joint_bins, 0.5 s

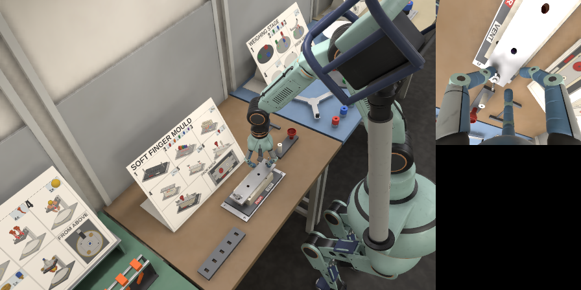R joints -23 11 120 -7 39 22, 352 155 84, 0 1 -100, 100 9 0, 47, tips 0 -33 147, 26 16 147, -27 16 146. Torso joints 161. Base. Camera -185 866 1146, 50 -47 -73, -77 -63 -12

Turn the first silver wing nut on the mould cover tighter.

130 134 118 129 132 125 61 128 129 128 128 128 128 128 128 128 128 128 128 128
